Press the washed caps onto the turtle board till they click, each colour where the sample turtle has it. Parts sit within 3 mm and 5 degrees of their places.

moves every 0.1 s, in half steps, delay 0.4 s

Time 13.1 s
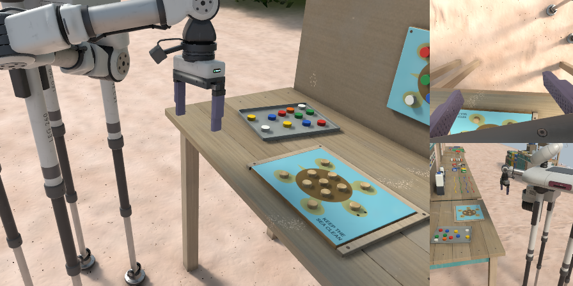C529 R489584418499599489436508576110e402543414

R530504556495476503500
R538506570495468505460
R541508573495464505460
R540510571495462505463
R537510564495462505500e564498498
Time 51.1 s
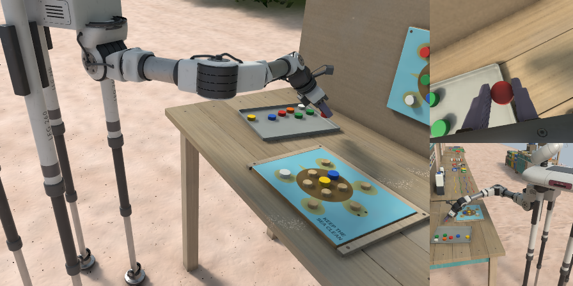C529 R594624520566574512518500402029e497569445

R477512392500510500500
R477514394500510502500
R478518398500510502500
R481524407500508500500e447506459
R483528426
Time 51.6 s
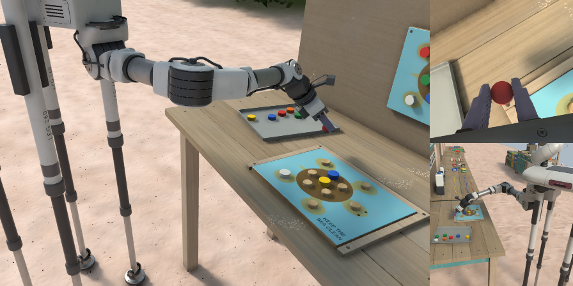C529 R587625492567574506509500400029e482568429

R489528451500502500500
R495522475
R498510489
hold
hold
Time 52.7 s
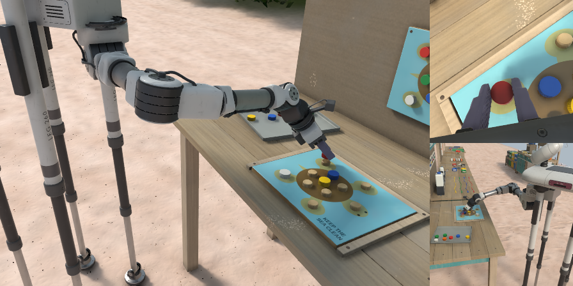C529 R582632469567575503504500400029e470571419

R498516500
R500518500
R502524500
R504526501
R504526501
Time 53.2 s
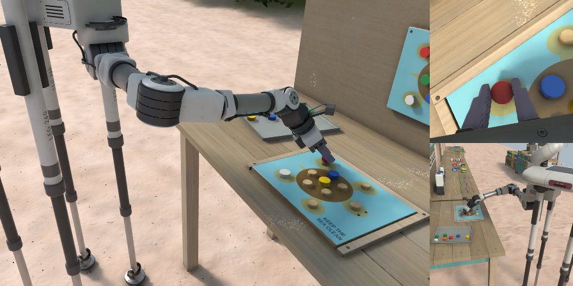C529 R583636470567575503504500400029e470574419

R504528499
hold
hold
hold
R502510500
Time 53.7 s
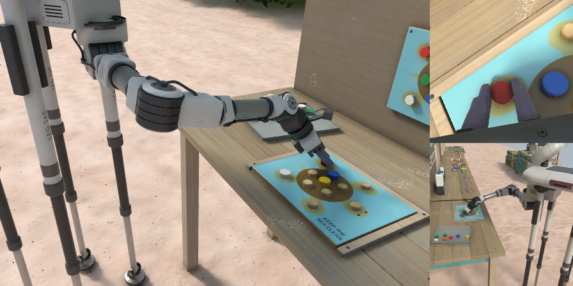C529 R583638469568574502503500400029e470576419

R500498500
R500496500
hold
hold
hold
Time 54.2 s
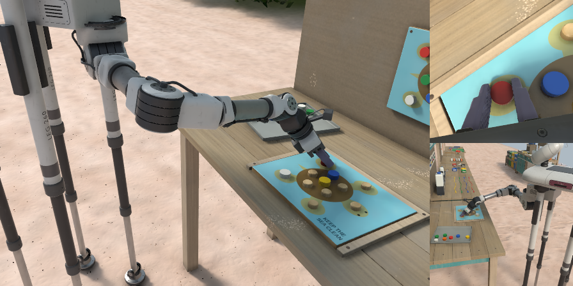C529 R583638469568574503504500400029e470576419

hold
R500496500500500500510
R500496500500500500507
hold
hold
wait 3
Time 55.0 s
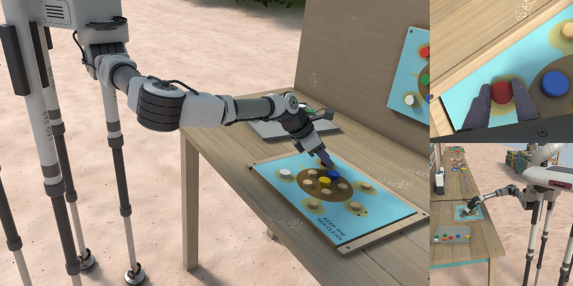C529 R583638469566575502503500400029e471576420

hold
hold
R500478502e498482498
R497458507e498468500
R486444534500496500500e502458502
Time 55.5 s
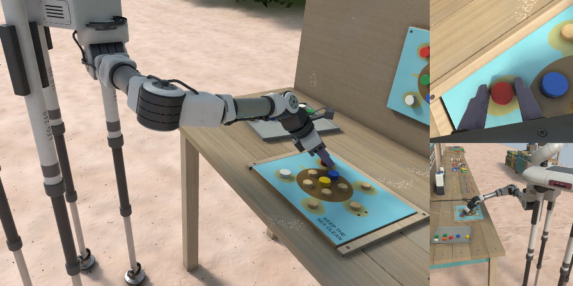C529 R583638469567575503503500400036e470575419

R473448568500492502506
R466456595500488502500
R460476606500486502500
R459488612500484502500
R457494612499484504500
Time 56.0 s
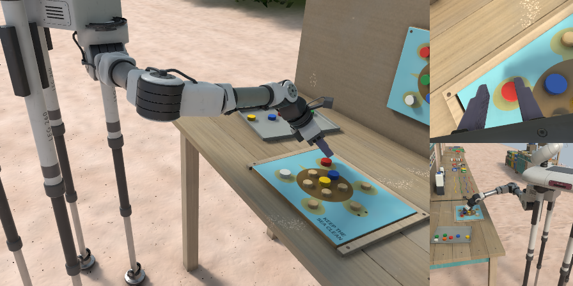C529 R580628476566575504506500400036e471568420

R456500614499484504500
R456504614499482504500e544496537
R456506614499482504500e547494543
R457508612499482504500e548496548
R457512612499484504500
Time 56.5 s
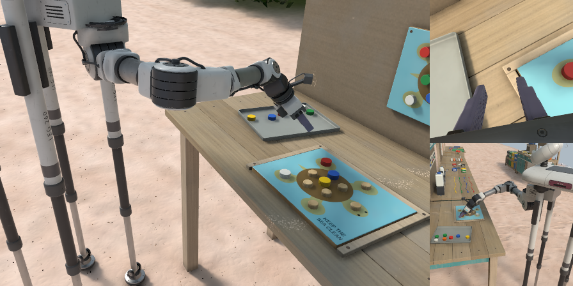C529 R569624505563576512519500402042e479566426

R457514610500486502500
R458522606500488502500
R462526595500490502500
R473528570500494502500
R483526546
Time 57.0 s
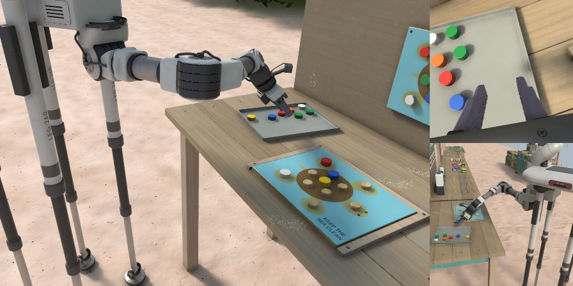C529 R559627534559578521534500406042e492567439

R492516521500498500500
hold
hold
hold
R508508501
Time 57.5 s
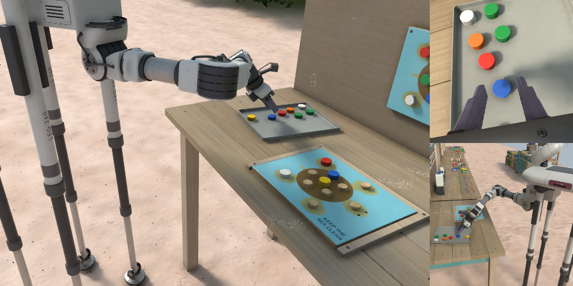C529 R552633551557579523538500408042e500571450

R515518505
R515530505
R509534504
R504530503
R502522500e502506502
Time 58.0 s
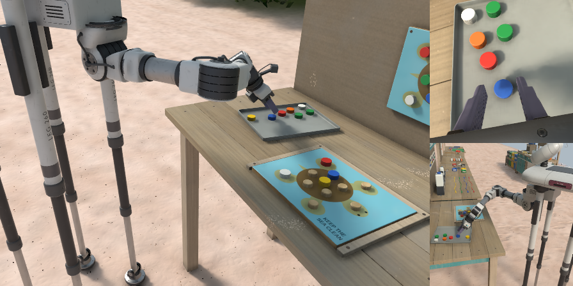C529 R554635551557579524539500408042e501572451

R500512500
hold
hold
hold
R500500500500500500460
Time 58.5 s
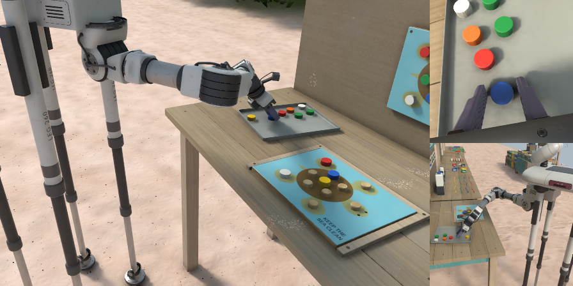C529 R555641551557579524539500408042e501576452

R500500500500500500460
R500500500500500500460
R500500500500500500467
hold
hold
R500488500
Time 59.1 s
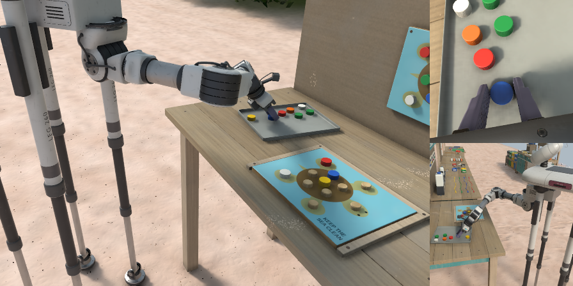C529 R555641551557579524539500408029e501576452

R500468498
R502448480500502500500
R505436452500506500500
R506440424500510500500
R509454400500514500500e450466432
R511472388500516500500e441470426
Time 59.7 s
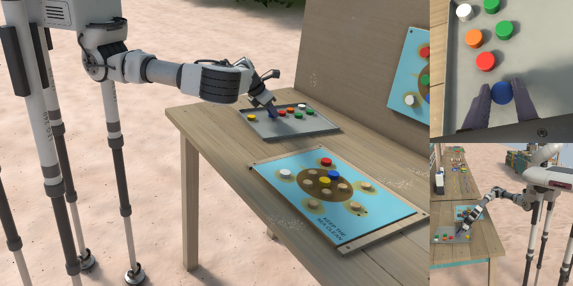C529 R555637551557579524539500408029e501574452

R512482382500518500500
R510490380500520500500
R510492380500522500500
R510496380500522500500
R512500380500522500500e437492454
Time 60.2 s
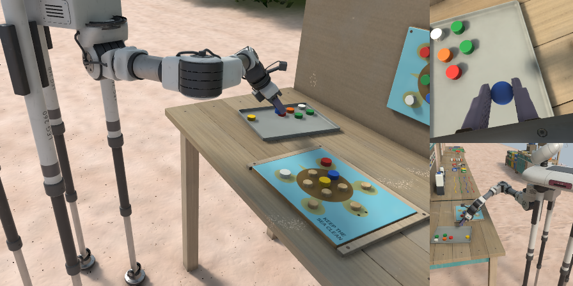C529 R557625525559579516527500404029e487564434

R510502380500522500500
R510504380500520502500
R510506380500520502500
R510508380500520500500
R510510380498520500500e446502474
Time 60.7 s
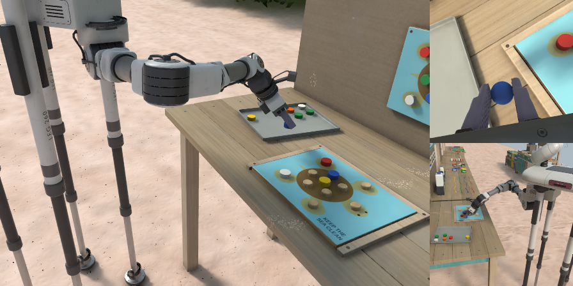C529 R559624497561579506510500400029e473564422

R508512379498518500500e449500478
R509516386500516500500e455504481
R508522392500514500500e462512485
R508524412500510500500e472514489
R505524438e481516492
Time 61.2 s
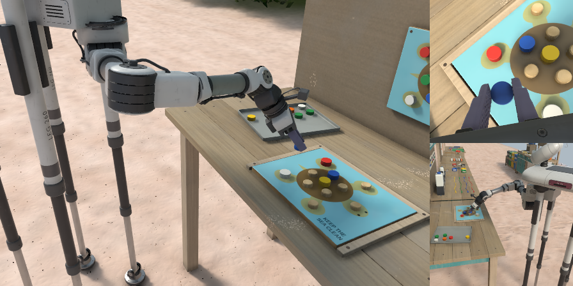C529 R562626462561579494490500400029e455564412

R502520466e491512496
R501510486e493504497
hold
hold
hold
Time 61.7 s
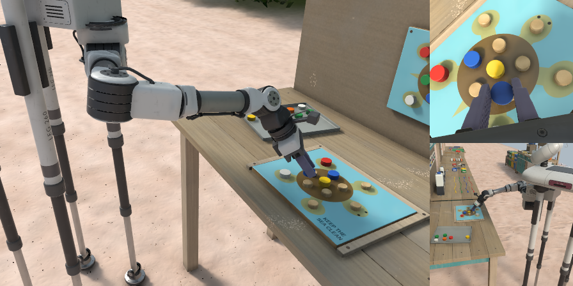C529 R563631443560579490483500401029e449567410

R500510500
R500518502
R500520502
R500516500
R500516500
R500516500
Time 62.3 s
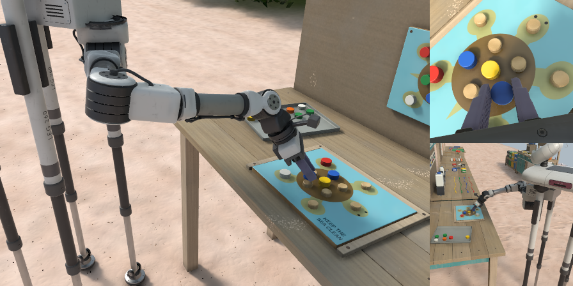C529 R563633442560579490483500401029e449568410

R502522500
R502524498
R504524501
R504528499
R504530499
